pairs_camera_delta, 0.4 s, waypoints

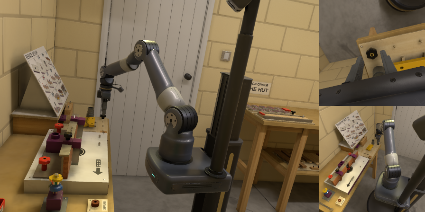R -315 27 1620, -14 96 26, 25 29 -92, 40. Base. Camera 542, 15 -95 -26

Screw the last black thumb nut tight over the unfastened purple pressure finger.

position x=-4 y=+23 z=+6 rotation rx=+0.3 ry=+0.0 rz=+0.3
